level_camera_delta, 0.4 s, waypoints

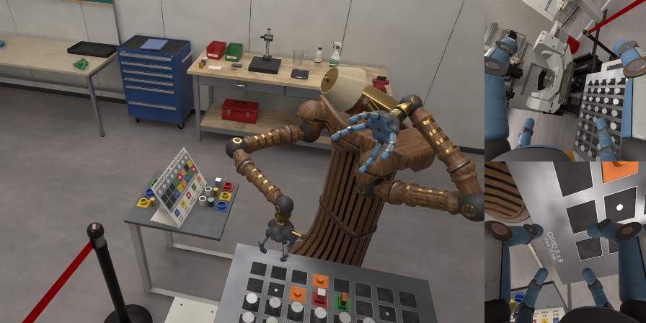R 212 1333 1080, -1 100 1, -96 0 -27, 106, tips 0 -63 179, 63 0 179, 0 63 179, -63 0 178. L 427 691 1012, -78 28 -56, -52 22 83, 195, tips 0 110 179, 110 0 179, 0 -110 179, -110 0 179. Base. Camera 2346, 2 61 79, 100 -3 0

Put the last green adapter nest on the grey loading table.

R617499411499506500501t500500500i501500500m500500500r500500500 L500500500500500500500 B500500500
